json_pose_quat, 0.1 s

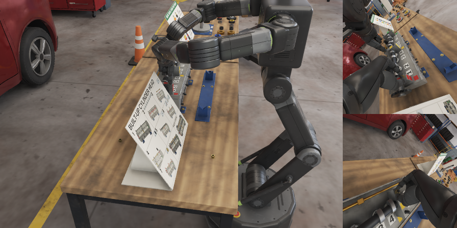R 516 -101 188, 1 0 -100, 60 -80 0, 2, tips 11 35 123, 18 58 126, 7 45 62, -10 43 56, -22 41 51. L 449 92 187, 0 -1 -100, -7 100 -1, 3, tips 19 -35 125, 16 -60 126, 6 -45 63, -9 -43 56, -22 -42 51. Base. Camera 200 1379 860, 16 -82 -55, -98 -18 -1
{"right": {"position": [0.516, -0.101, 0.188], "rotation": [0.000, 0.948, 0.319, 0.005], "gripper": 0.002, "thumb": [0.011, 0.035, 0.123], "index": [0.018, 0.058, 0.126], "middle": [0.007, 0.045, 0.062], "ring": [-0.010, 0.043, 0.056], "little": [-0.022, 0.041, 0.051]}, "left": {"position": [0.449, 0.092, 0.187], "rotation": [0.001, -0.037, 0.999, -0.004], "gripper": 0.003, "thumb": [0.019, -0.035, 0.125], "index": [0.016, -0.060, 0.126], "middle": [0.006, -0.045, 0.063], "ring": [-0.009, -0.043, 0.056], "little": [-0.022, -0.042, 0.051]}, "base": [0.000, 0.000, 0.000]}

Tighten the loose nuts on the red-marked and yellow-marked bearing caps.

{"right": {"position": [0.515, -0.101, 0.188], "rotation": [-0.001, 0.947, 0.320, 0.003], "gripper": 0.004, "thumb": [0.011, 0.033, 0.123], "index": [0.018, 0.059, 0.125], "middle": [0.007, 0.044, 0.063], "ring": [-0.011, 0.043, 0.056]}, "left": {"rotation": [0.001, -0.037, 0.999, -0.003], "gripper": 0.004, "thumb": [0.020, -0.033, 0.125], "index": [0.016, -0.061, 0.126], "ring": [-0.009, -0.042, 0.056], "little": [-0.021, -0.041, 0.051]}}
